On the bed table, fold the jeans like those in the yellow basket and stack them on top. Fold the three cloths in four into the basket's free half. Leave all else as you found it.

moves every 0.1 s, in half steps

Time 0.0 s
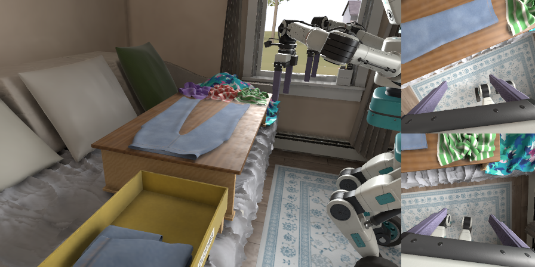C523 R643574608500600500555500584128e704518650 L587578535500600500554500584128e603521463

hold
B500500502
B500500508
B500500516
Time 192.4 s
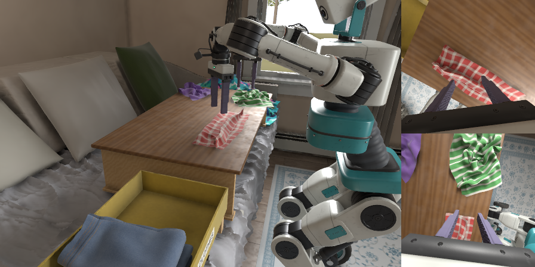C523 R556579579500600500595500469055e621521616 L521585508501600500467501595080e531514434

L505514540502536500500
L504514535502536500505
L505514529500536502500
L503516525500536502505
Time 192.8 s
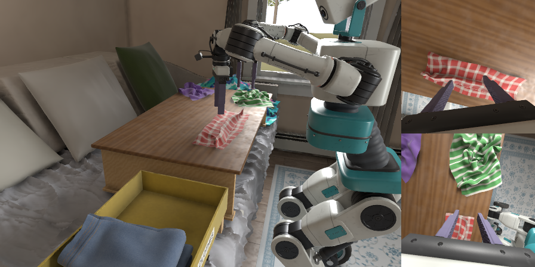C523 R556579579500600500595500469055e621521616 L522588516500600500495500600090e531517442

L502518521502536500500e501508518
L501516516502536500505
L502516511500534500500
L501520506500532500500
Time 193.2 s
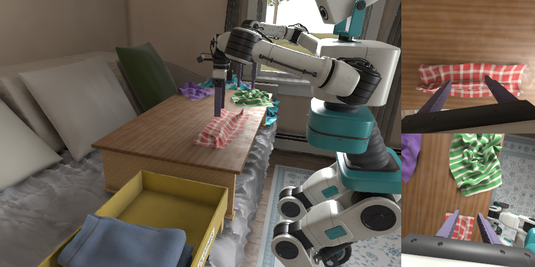C523 R556579579500600500595500469055e621521616 L522592520500600500523500597100e531520445

L500524502500520500500
L502526500
L502532500
L500538500
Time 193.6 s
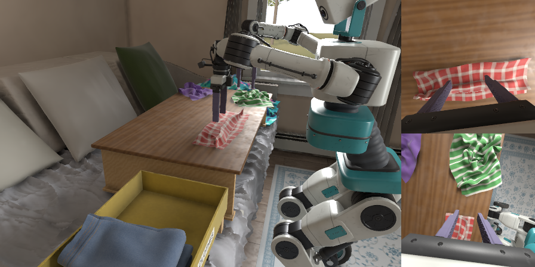C523 R556579579500600500595500469055e621521616 L522598520500600500531500595100e530523446

L502542498500500500500
L502540498
L502524500
L500508500
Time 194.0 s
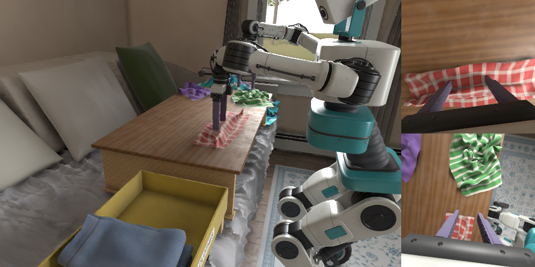C523 R556579579500600500595500469055e621521616 L523605520500600500531500595100e529527446

hold
hold
L518500493e500490490
L537500487e500484488
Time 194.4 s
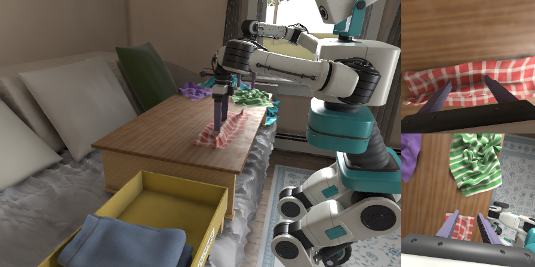C523 R556579579500600500595500469055e621521616 L525606519500600500531500595100e529527446

L541500485
L539502487
L535500488
L532500490
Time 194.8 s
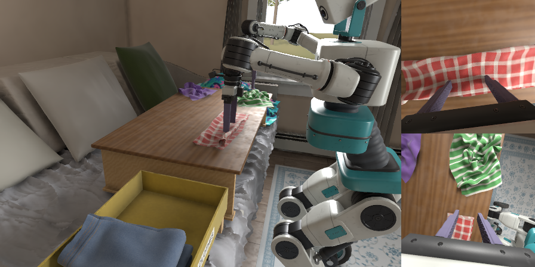C523 R556579579500600500595500469055e621521616 L534606516500600500531500595100e529525443

L528500491500500500500
L526500491
L522500492
L520500493
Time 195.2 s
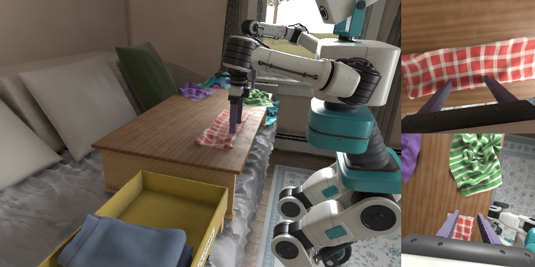C523 R556579579500600500595500469055e621521616 L539606514500600500531500595100e529524442

L515500495
L513500496
L509500498
L504500499500500500490
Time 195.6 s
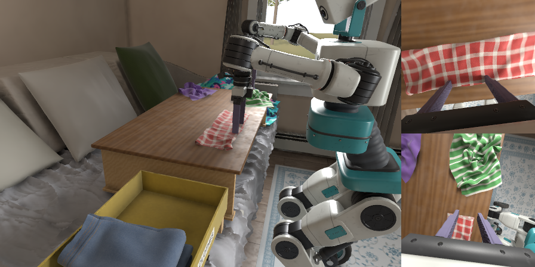C523 R556579579500600500595500469055e621521616 L541606514500600500531500595100e529524441

L502494500
L500484502500500500490
L496472501500500500490
L493464503500500500480
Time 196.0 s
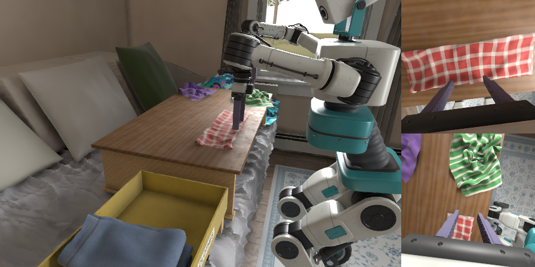C523 R556579579500600500595500469055e621521616 L541601514500600500531500595090e529522441

L491458506
L491458506e506476499
L493474503
L498492500
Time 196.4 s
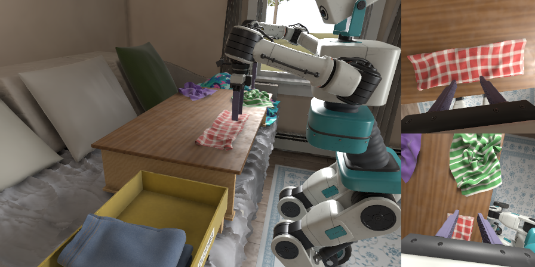C523 R556579579500600500595500469055e621521616 L539594515500600500531500595070e530518441

hold
hold
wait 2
R498506491 L497496485500486500497
R497510485 L492494468500470500495
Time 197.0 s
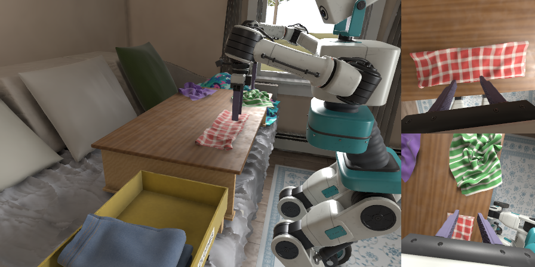C523 R556580578500600500595500469055e620521616 L539594513499600500524500597070e530518440

R495510481 L489492461500466500500
R497510483e494494497 L491492462500466498500
R497512483 L492494464500466498497
R497512483 L492496464498466500495
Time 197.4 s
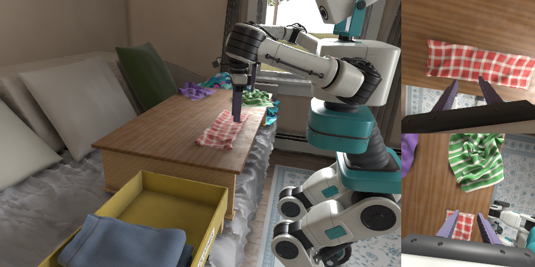C523 R555583574500600500595500469055e618520615 L537592504500600501497499600060e530517430

R497512483 L491498464498466500500
R497512485 L492498464500466500500e505492464
R497510485 L492498466500468500500e506490467
R499510486 L492500466500468500497e506492469
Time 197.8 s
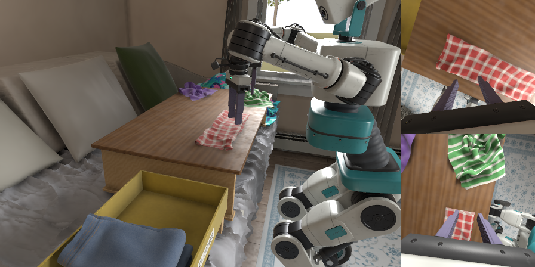C523 R555585570500600500595500469055e616521614 L535592497500600500472499596057e531515423

R499512486 L494502466498466500500
R499514486500500502497 L494500466500466500500
R498514487 L492502466500466500500
R498512487 L492502466500466500500
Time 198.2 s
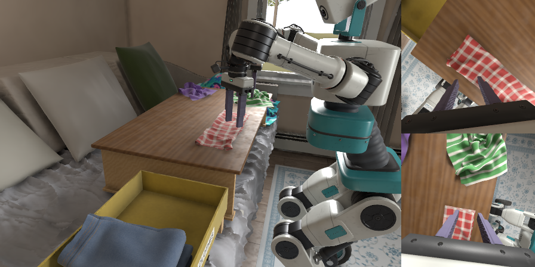C523 R554588567500600500595500469055e614521614 L533592489500600500448499585057e532514415

R499512486 L494502468498468500500
R499512486 L494502468498468500496
R500512488 L494504466500466500500
R500512488 L494504466500466500495
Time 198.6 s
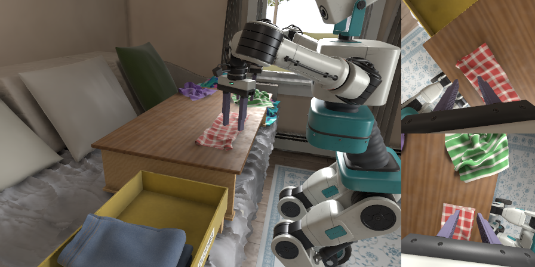C523 R554591564500600500595500469052e612522613 L532593482500600500427500569056e534515408

R498512487 L496504469500466500500
R498514487 L496506469500466500500e513496472
R500514488 L496508469500468500500
R500512490500500500497 L496506469500468500500
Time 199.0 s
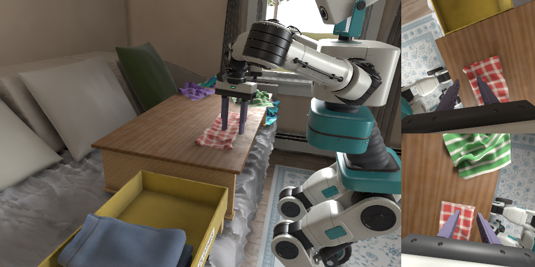C523 R554594562500600500595500469052e610523612 L531594475500600501412499548052e537515401

R500512490 L496508469498466500500
R500512490 L497510473498468500497
R501508494 L497506483500480500500
hold
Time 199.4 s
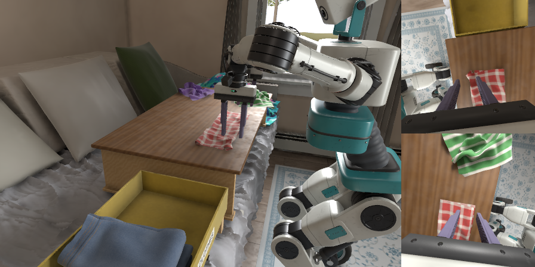C523 R554596560500600500595500469049e609524612 L530596470500600500405500530049e539516396

R500500500
hold
hold
hold
R503518496 L500518500500500500497
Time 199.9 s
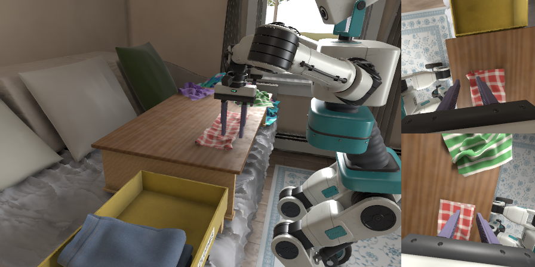C523 R554596560500600500595501469049e609524612 L530596470499600500405499531049e539516396

R504534491500500500497 L500536500500500500495
R504538489 L500540500
R504534491e494506499 L498536500500502500494
R503528493 L500530500
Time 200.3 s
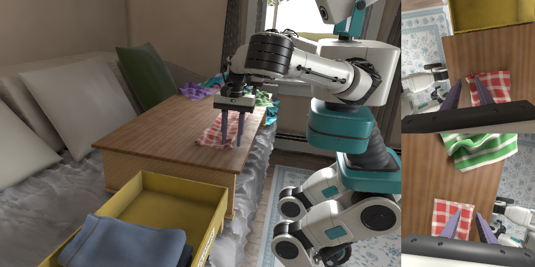C523 R555604558500600500595500469046e607526611 L530605470500600500405500531041e537519397

R503520494498498500496 L500522500500500500497
R503514494 L500514502
R500508498 L500508502
R500504498 L500504500
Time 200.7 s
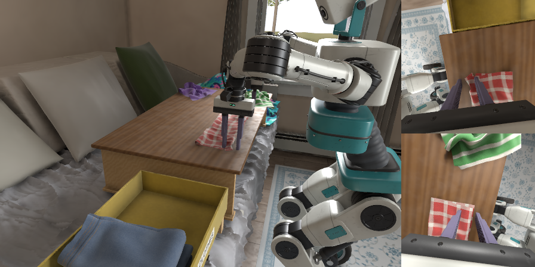C523 R555607557500600499595500470042e606528611 L530607470500600500405500531038e536521398

R500502500 L500502498
hold
hold
R496500501500500500494 L496502501500500498496
R491500502500500500489 L491502502500500498491
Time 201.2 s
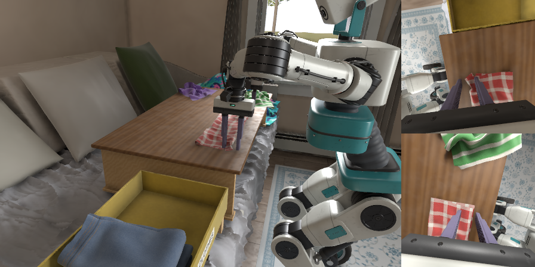C523 R555607557500600499595500470042e606528611 L530607470500600500405500531037e536521397

R491500502 L491502502
R493500503502502500484 L494502501498500500495
R493498503 L494502501
R491498502500500500495 L494502501500500500496
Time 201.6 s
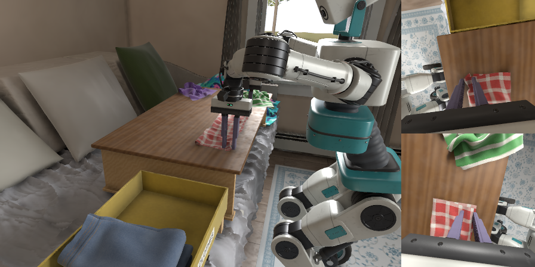C523 R554607558500600500595500469026e605528611 L528607471500600500405500531023e536521398

R493500503 L493502503
R496502501500500500495 L495502503500500500495
R496500501 L496502501
R494500501500500500494 L496502501500500500496
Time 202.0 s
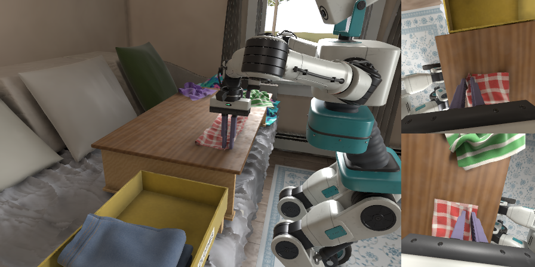C523 R552607558500600500595500469016e605528610 L527607471500600500405500531014e536521399

L496502501
R496500501500500500497 L496502501500500500497
L496502501
R498500502500500500495 L498502502500500498495e500496502
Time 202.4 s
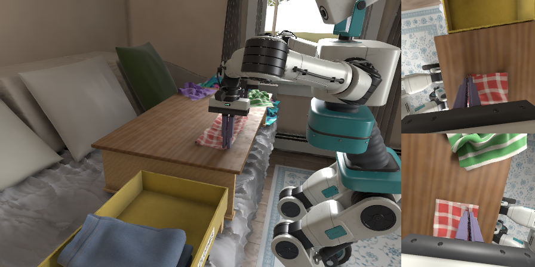C523 R551607558500600500595500469004e604528610 L526607471500600500405500531004e535521399

Le500496502
hold
L498502500
hold
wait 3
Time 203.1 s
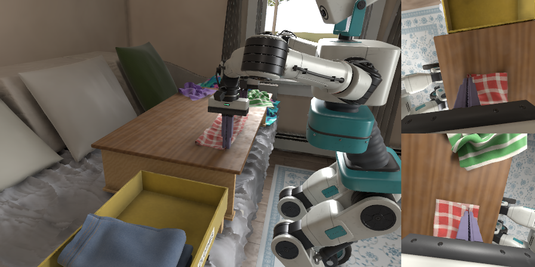C523 R551607558500600500595500469002e604528610 L526607471501600500405501531002e535521399

R487480504 L485478505
R474458509 L470454511500500502500
R470452511 L465446514
R469458513 L463450513500498502500
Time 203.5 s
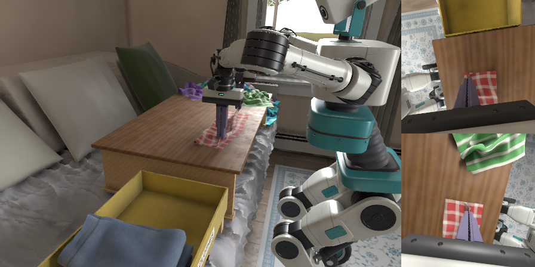C523 R546599560500600500595500469002e603525609 L520598473500600500405500531002e535518401

R465464512 L459458515
R463466511 L457464514
R461470515502500500500 L452470516e495486526
R458474517 L448472519e494486529
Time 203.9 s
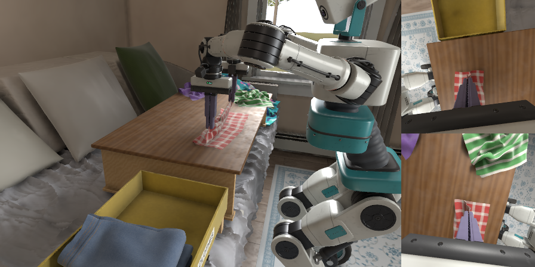C523 R538591563500600500595500469002e600523606 L510590477500600500405500531002e535515405

R456478518 L443476520
R452480517 L441480520
R452484516 L441486520
R452490516 L441492520
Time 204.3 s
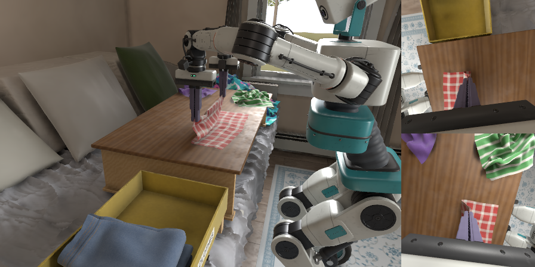C523 R527587567501600500595499469002e594522602 L497586481501600500405501531002e532515414

R452500517 L443502520501500504500
R452510517 L443512520
R450518515 L443522520501500504500
R452526516 L446528518501500504500e492514541
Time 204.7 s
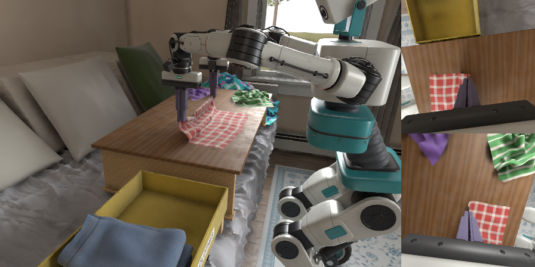C523 R516590570501600500595499469002e588524596 L485590485499600500405499530002e530519423

R457528514 L452532516501500504500
R461528513 L459532513501500504500
R466528510 L465532512501500504500
R472528509 L472530511501500504500
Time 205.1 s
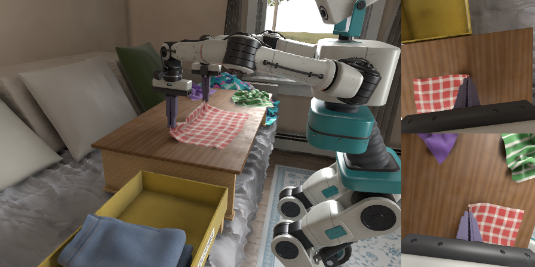C523 R508596573501600500595499469002e582528590 L476597488497600501405496530002e528523431

R476528510 L476530510501500504500
R478530508 L479530506501500504500
R483532505 L483532505501500504500
R487532504 L487528504501500504500
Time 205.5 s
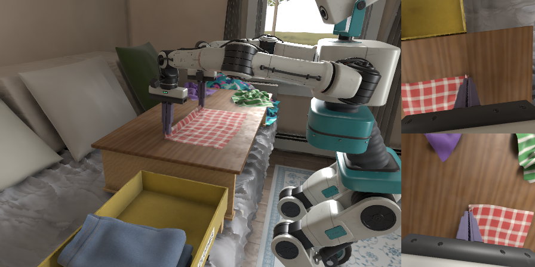C523 R504603574500600500595500469002e578532586 L472604490494600502405493530002e527528434

R493520503 L493518503
hold
hold
hold
R500504502500500500511 L500500498500500500511
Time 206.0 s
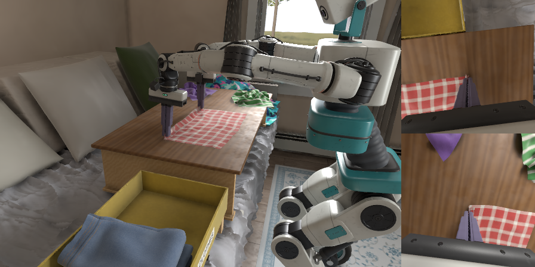C523 R503604575500600501595500469002e578533585 L471605490493600502405493530002e527529434

R500502502500500500525 L500498498500500500524
R500502502 L500496500
R498500500500500502538 L500496502500502500538
R498496500 L500494500
